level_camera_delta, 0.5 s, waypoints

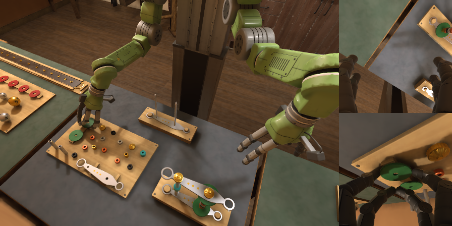R -352 644 482, -47 82 -33, 56 -1 -83, 54, tips 18 -34 147, 18 36 147, -18 7 147, -18 -7 147. L 278 459 248, 0 100 0, -99 0 -16, 126, tips 18 74 147, 18 -74 147, -18 -74 147, -18 74 147. Base. Camera 1540, 1 77 64, 100 -1 0

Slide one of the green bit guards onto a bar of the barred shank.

R500500500500500500482t500512498i500483497m500487493r500513493 L500500500 B500500500
